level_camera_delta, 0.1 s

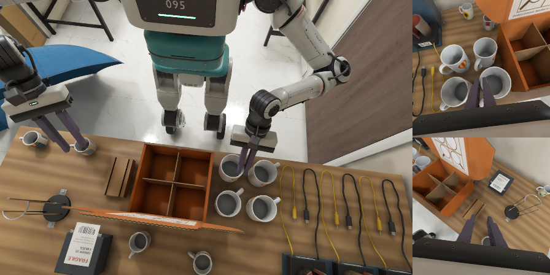R -374 559 187, 18 87 -47, -94 0 -35, 35. L 135 681 140, -10 87 -49, -98 0 20, 9. Base. Camera 1559, 2 94 35, 100 -2 0

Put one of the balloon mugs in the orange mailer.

R500500500 L499457499500500500491 B500500500
